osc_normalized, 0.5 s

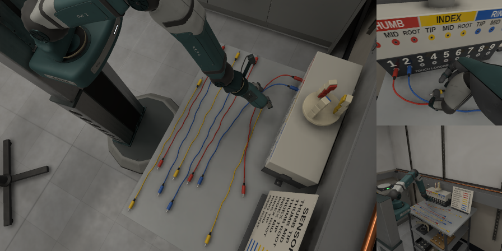R 664 123 68, 24 58 -78, 74 -62 -24, 10, tips 18 29 107, 17 65 108, 7 43 74. Base. Camera 642 -305 945, -22 25 -94, 94 33 -13

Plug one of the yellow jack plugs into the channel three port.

[-0.033, -0.104, -0.183, -0.349, -0.151, 0.361, 0.79, 0.000, 0.000, 0.000, 0.000, 0.000, 0.000, 0.000, 0.000, 0.000, 0.000, 0.000, 0.000]
